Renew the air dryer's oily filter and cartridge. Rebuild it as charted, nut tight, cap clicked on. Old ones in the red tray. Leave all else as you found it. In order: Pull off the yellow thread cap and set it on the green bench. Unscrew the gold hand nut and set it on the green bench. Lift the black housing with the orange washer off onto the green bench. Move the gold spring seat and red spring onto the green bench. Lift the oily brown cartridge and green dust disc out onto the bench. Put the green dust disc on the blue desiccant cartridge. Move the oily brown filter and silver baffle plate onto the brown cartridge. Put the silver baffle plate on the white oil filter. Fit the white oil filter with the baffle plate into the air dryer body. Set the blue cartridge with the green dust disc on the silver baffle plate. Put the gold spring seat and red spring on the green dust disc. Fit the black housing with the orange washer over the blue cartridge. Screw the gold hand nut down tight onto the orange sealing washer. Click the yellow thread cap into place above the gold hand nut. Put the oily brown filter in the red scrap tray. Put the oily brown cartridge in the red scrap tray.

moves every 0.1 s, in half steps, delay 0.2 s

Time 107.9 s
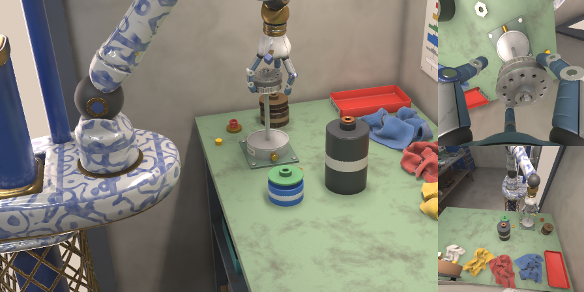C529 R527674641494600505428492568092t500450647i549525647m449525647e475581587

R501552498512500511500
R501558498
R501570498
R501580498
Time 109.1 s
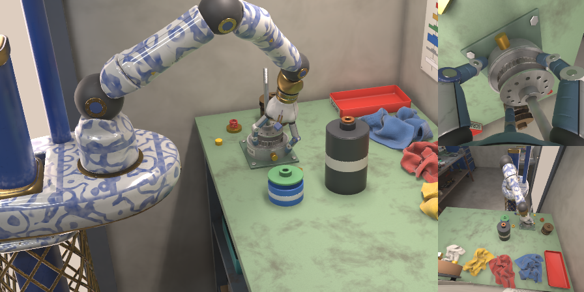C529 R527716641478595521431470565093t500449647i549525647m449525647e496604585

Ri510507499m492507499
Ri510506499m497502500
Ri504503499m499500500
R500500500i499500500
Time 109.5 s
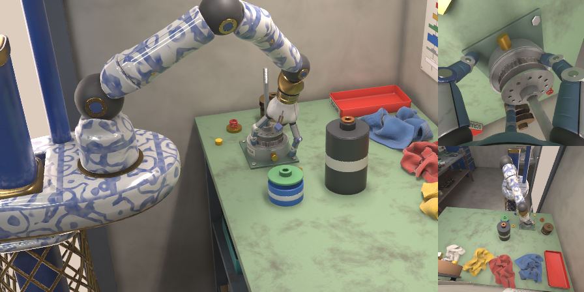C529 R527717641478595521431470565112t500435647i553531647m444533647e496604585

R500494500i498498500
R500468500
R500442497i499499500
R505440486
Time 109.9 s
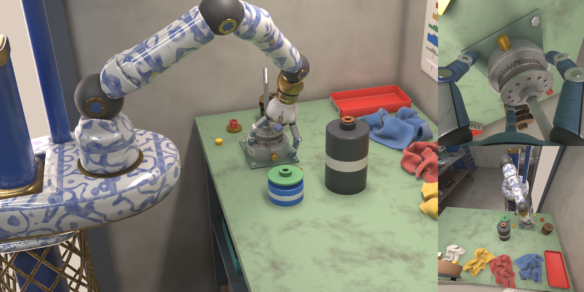C529 R527716641478595521431470565119t500433647i559535647m441534647e496604584

R513454472
R524472439
R531486409500500500500
R527494394498500499500
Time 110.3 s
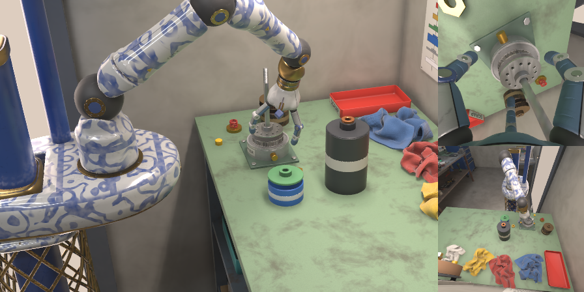C529 R528705638478595521431470566119t500433647i558534646m441534647e492597581

R520500389
R513502389
R509502388
R504504387
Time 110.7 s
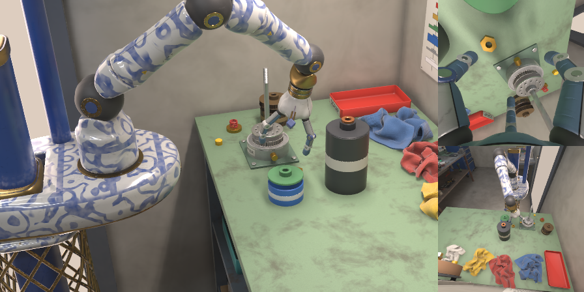C529 R534703616479596521431471566119t500433647i558534646m441534647e490596570

R501506392498500499500
R499508408
R499508430497500500500
R499506460
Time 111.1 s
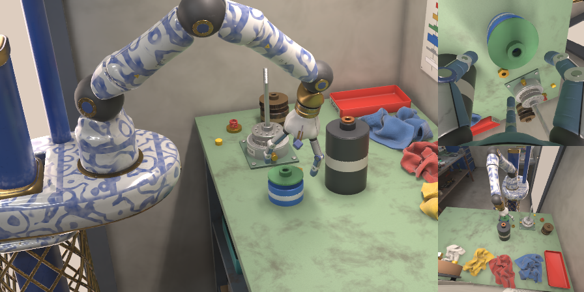C529 R535704592479596521430471566119t500433647i558534646m441534647e487595557

hold
hold
hold
R500518500
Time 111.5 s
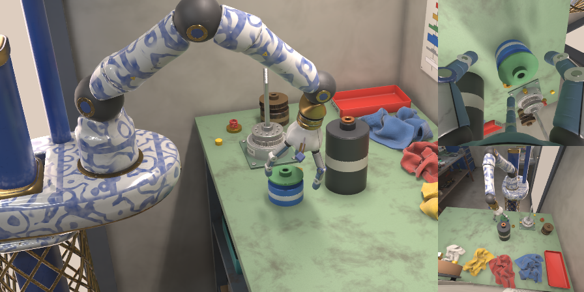C529 R535706583479596520430471566119t500433647i558534646m441534647e485596553

R500536500
R502546501
R502544501
R500542500
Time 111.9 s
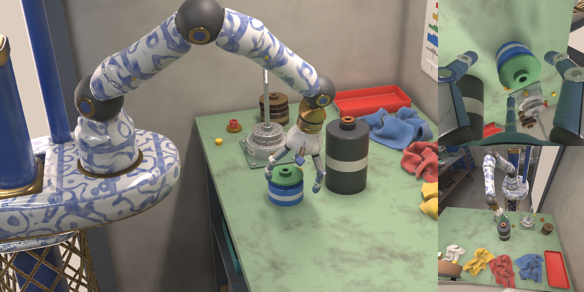C529 R535709583479596520431471566119t500433647i558534646m441534647e487598553

R500536500t500502500i497498500m502499500
R500524500t500508500i492496500m507496500
R500510500t500511500i489494500m510494500
Rt500510500i489494500m510494500
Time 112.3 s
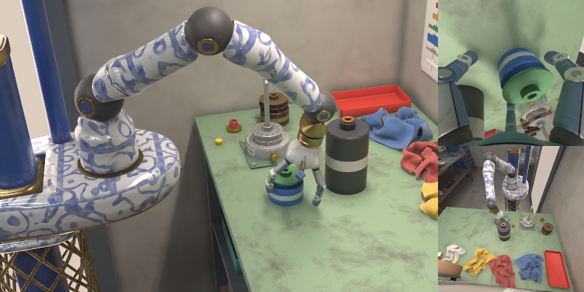C529 R535718583479596520431471566118t500433647i558534646m442534647e491603553

R499500502t500506500i500499500m510494500
R499500502t500504500i501501500m500501500
R497500500t500504500m499502500
R497500500t500506500
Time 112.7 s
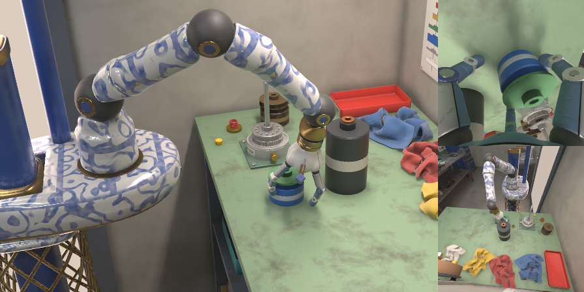C529 R535720583479596520430471566099t500444647i551529646m449528647e491604553

Rt500507500
R499498502t500496500i496498501m504499501
Rt500501499i489494500m511494500
Rt500505499i484491499m516491499
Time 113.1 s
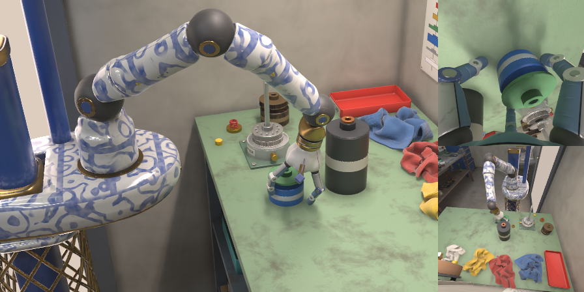C529 R535720583479596520431471566098t500449647i552530646m448530647e491604553

R500500500i484491499m516491499
hold
hold
hold
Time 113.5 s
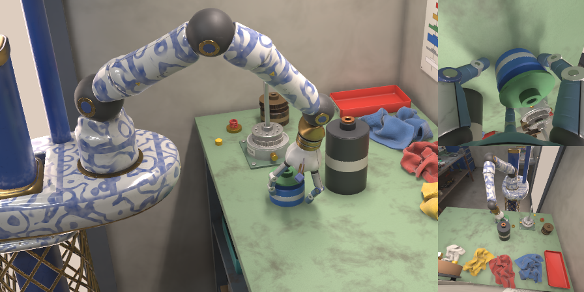C529 R534720583479596520430471566089t500454646i550525646m450525646e491604553

hold
hold
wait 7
R500482507
R498458516
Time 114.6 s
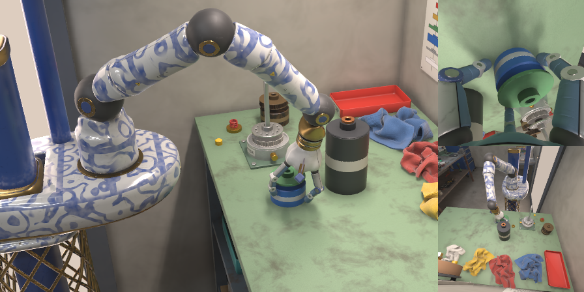C529 R534720583479596520431471566087t500456646i550524646m450523647e491604553

R496432529
R496414539
R495406545
R495404548
